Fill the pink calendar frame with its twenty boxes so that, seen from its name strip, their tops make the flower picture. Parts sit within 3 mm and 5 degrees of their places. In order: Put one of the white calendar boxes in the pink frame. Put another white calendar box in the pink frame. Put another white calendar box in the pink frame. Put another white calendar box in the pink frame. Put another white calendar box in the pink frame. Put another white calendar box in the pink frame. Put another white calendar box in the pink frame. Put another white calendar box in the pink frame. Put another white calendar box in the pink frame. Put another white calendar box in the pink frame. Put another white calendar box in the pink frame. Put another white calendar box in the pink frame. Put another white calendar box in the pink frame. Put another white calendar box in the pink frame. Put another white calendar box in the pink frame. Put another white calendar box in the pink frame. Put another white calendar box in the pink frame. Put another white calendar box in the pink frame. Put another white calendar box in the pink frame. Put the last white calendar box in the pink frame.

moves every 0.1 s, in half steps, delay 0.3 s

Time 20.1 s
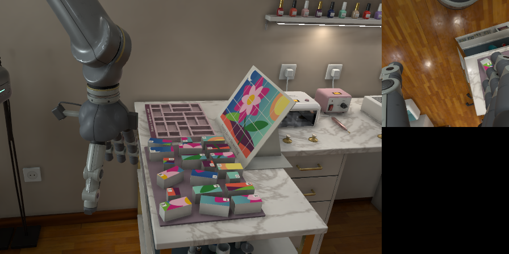C527 R462612411500600500515500599152t500408676i530590678m500590678r470590678e398472437

hold
B500500503
B500500509
B500500519
B500500529
R501500503 B500500538
B500500545
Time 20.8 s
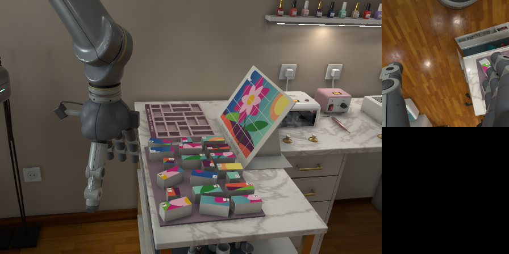C527 R463612415500600500512500599152t500408676i530590678m500590678r470590678e398472439

B500500553
B500500560
R499500502 B500500566
B500500571
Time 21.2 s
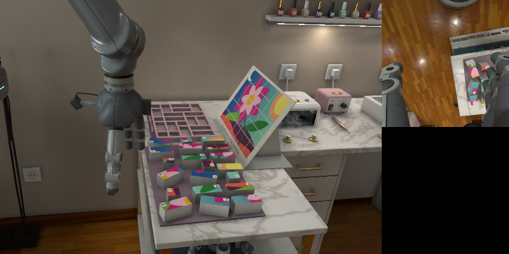C527 R468612433500600500499500600152t500408676i530590678m500590678r470590678e400472447

B500500575
B500500578
B500500579
R500500503 B500500579
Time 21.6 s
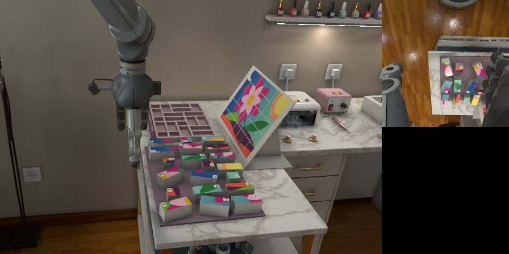C527 R470612461500600500477500597152t500408676i530590678m500590678r470590678e401472461

B500500579
R500500500 B500500578
B500500575
B500500571
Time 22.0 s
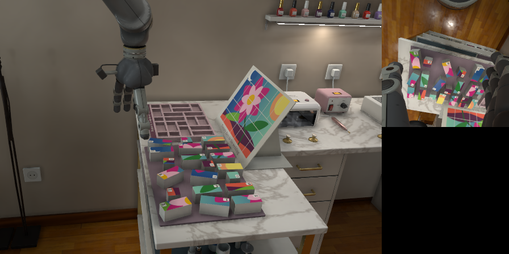C527 R465612494500600500454500589152t500408676i530590678m500590678r470590678e398472476

B500500566
B500500560
B500500554
B500500546
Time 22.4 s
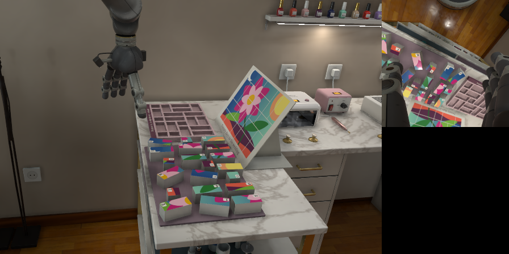C527 R453612520500600499436500577152t500408676i530590678m500590678r470590678e392472489

R502498498 B500500538
B500500529
R502500498 B500500520
B500500510
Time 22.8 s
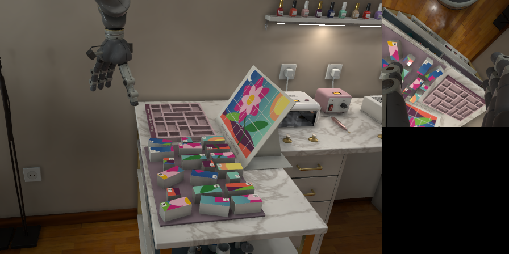C527 R442611538500600499425501566152t500408676i530590678m500590678r470590678e386472497

B503500502
B511500498
B523500495
B535500493
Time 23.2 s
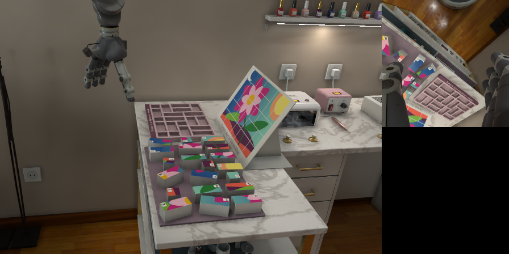C527 R440611541500600500423500564152t500408676i530590678m500590678r470590678e385472499

B546500491
B554499489
B558499488
B562499490
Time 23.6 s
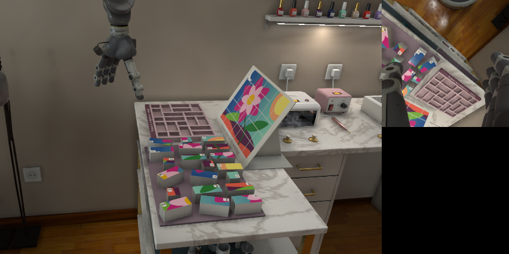C527 R451611550500600500424500565152t500408676i530590678m500590678r470590678e395472509

R500500500 B563499490
B562499489
B557499490
B550500492
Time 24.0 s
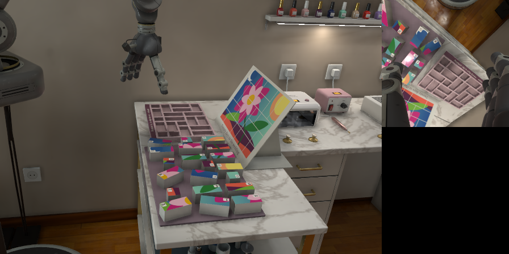C527 R472612566500600500426500568152t500408676i530590678m500590678r470590678e415472527

B541500494
B531500494
B519500495
hold
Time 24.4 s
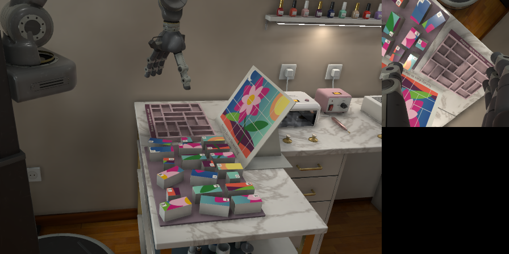C527 R490612580500600499428500570152t500408676i530590678m500590678r470590678e431472542

hold
hold
hold
hold
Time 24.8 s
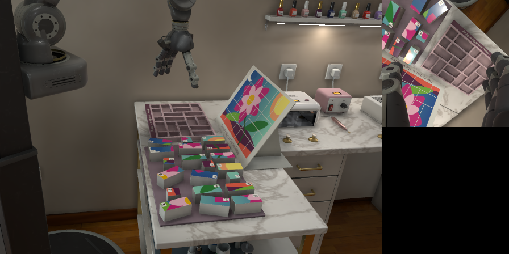C527 R493611582500600500429500570152t500408676i530590678m500590678r470590678e435472545

Ri500503499r500503499
Ri500513494r500513494
Ri500520490r500520490
Ri500528482r500528482
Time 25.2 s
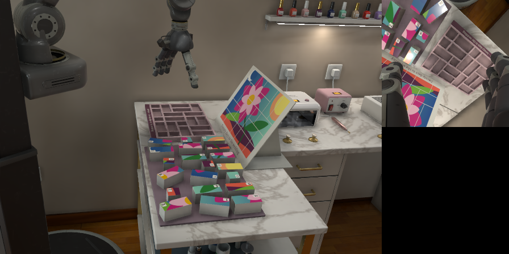C527 R494612582500600500429500570152t500408676i530591678m500590678r470591678e435472545

Ri500522485r500522485
Ri500515489r500515489
Ri500508494r500508494
hold
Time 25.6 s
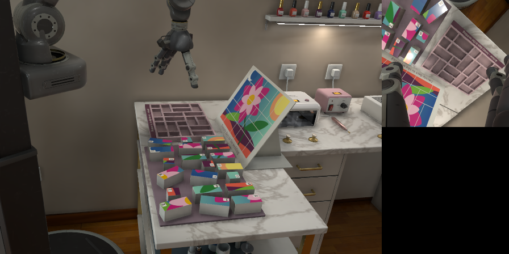C527 R494612582500600500429500570152t500407676i530617663m500590678r470617663e435472545

Rt500501500m500499500
R500500498t500509500m500491500
R501504494500502500500t500512500m500488500
R504508487500504500500t500511500m500489500
R507512479500508500500t500509499m500490499
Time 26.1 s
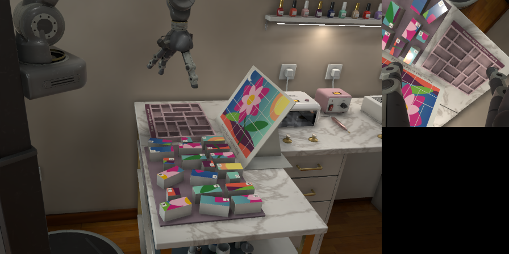C527 R494612582500600500429500570149t500412677i530625657m500585679r470625657e435472545

R510516470500510500500t500508499m500489499
R511518466500512500500t500507500m500489500
R511520464500512500500t500507500m500488500
R510520462500512500500t500507500m500487500
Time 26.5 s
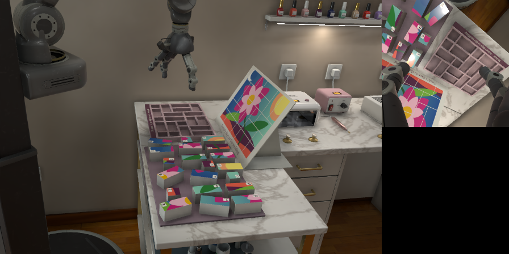C527 R495615576500600500433500575123t500424676i530625657m500570678r470625657e437473544

R512520462500514500500t500507500m500488500
R510522462500514500500t500508500m500488500
R510522462500512500500t500508499m500488500
R511520464500512500500t500509500m500488500
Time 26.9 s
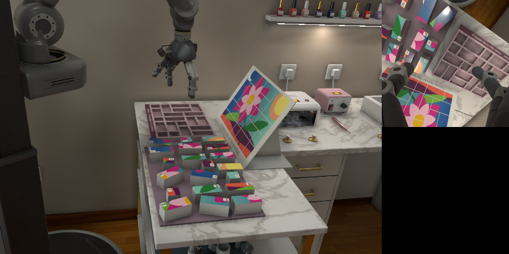C527 R497619569500600500440500580104t500430676i530625657m500558678r470625657e440474543

R512520462500512498500t500510500m500488500
R512522462500512500500t500510500m500488500
R511522464500514500500t500510500m500488500
R511520464500514500500t500510500m500495500
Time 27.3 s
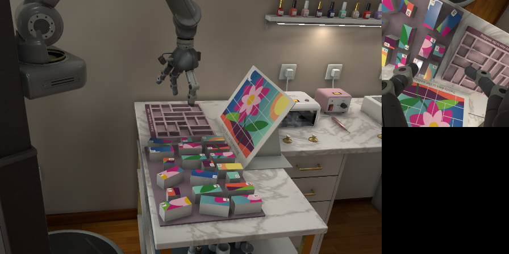C527 R500624560500600500449500586078t500441676i530625657m500542678r470625657e444476541

R510520462500512500500t500511500m500495500
R510522462500512498500t500512500
R512522462500512498500t500512500
R511520464500512500500t500512500
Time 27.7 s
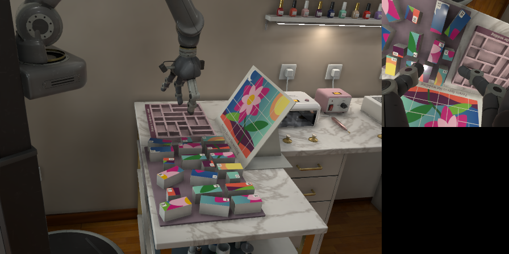C527 R502628553499600500457500590061t500450676i530625657m500534678r470625657e448478539

R510520462500514500500t500503499i500499501m500494499r500499501
R512520462500514500500t500509498i500496504m500483496r500496504
R512522462500512500500t500503499i500499500m500497499r500499500
R511522464500512500500t500509499i500498502m500493498r500498502
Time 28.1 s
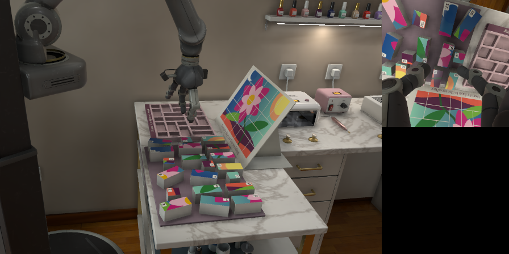C527 R505633544500600500467500594046t500462676i530625657m500531678r470625657e453480536

R510520462500512498500t500501501i500503497m500510502r500503497
R510520462500512498500r500502498
R511520464500514500500i500501499r500501499
R513522464500514500500i500503497r500503497
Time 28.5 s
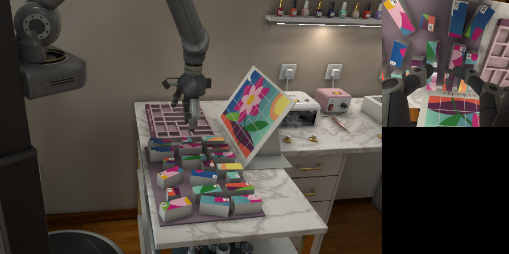C527 R508639535500600500477500597035t500468675i530624658m500526677r470624658e457484533

R510522462500512500500t500499500r500503497
R510520462500512500500r500504496
R511520464500512500500
R513520464500512498500e519518489
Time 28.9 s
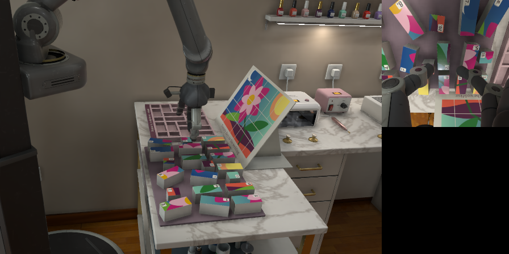C527 R510643528500600500486500599041t500467676i530622659m500531678r470622660e462487529

R510522462500514498500
R510522462500514500500
R510520462500512500500
R510520462500512500500
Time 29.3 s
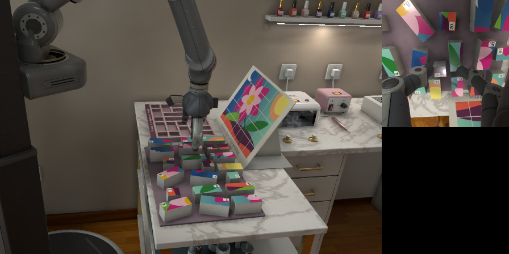C527 R513648518500600500498500600042t500466676i530622659m500531678r470621660e466491526

R510520462500512500500
R510522462500512498500
R511520466500512498500
R510516470500510500500
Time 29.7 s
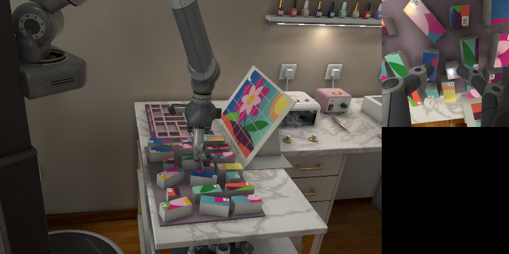C527 R515652511499600500506500600042t500466676i530622659m500531678r470621660e470495521

R507510479500508500500
R504508487
R501504494498502500500
hold
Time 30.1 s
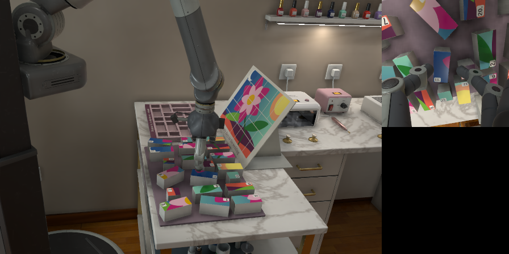C527 R517656504500600501514499599042t500466676i530622659m500531678r470621660e473499517

hold
hold
R500502500
R498522500
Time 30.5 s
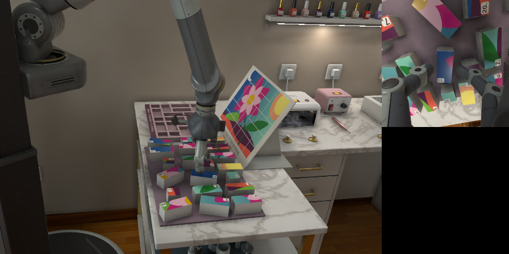C527 R517657504500600500515500599042t500466676i530622659m500531678r470621660e474500517

R494540499500498500500
R494540499
R500530500
R500518502
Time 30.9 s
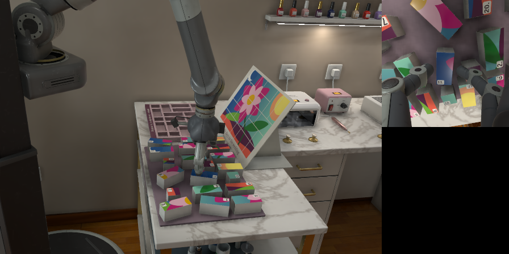C527 R516661504499600500514500599042t500466676i530622659m500531678r470621660e476503516

R500510500t500504500i500502498m500496500r500503497
Rt500505500
Rm500496500
Rt500501500m500499500
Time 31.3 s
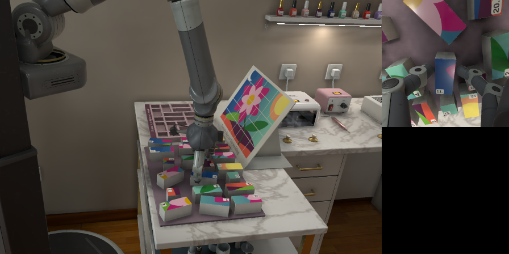C527 R516666504499600500514500599041t500466676i530622659m500531678r470621660e478506516

Rt500504499i500502499m500493498r500502498
R500500500t500507498i500498502m500488497r500498501
Rt500509497i500493505m500485495r500495504
Ri500492506m500487496r500493505
R500498500t500510497i500492506m500486496r500495504
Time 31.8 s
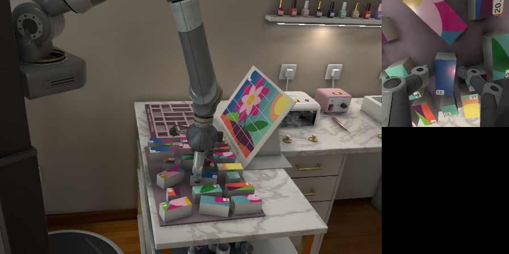C527 R516666504500600500514500599035t500470676i530622660m500528678r470620661e478506515

R500482500i500492505r500495504
R500466498i500492505r500496503
R500448500i500492505
R499440504500502500500i500492505
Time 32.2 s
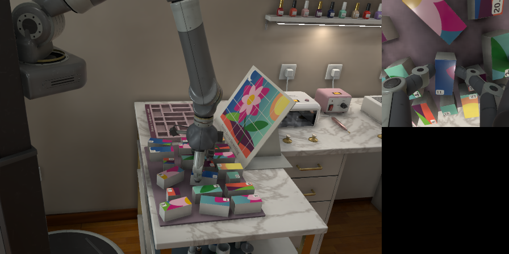C527 R516664504500600500514500599033t500471675i530612667m500526677r470611668e477505515

R498452512500506500500i500492505r500499501
R498468527500514500500i500492504
R496482555500528500500e487488559
R494490582500542500500
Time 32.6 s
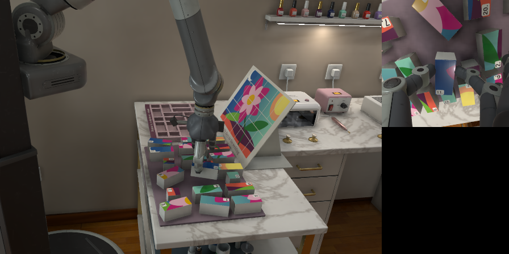C527 R516654504500600500515500599033t500471675i530604672m500526677r470609670e471497517

R492496606500554502500i500497501
R490500621500562502500
R489502627498566500500
R489500627498566500500
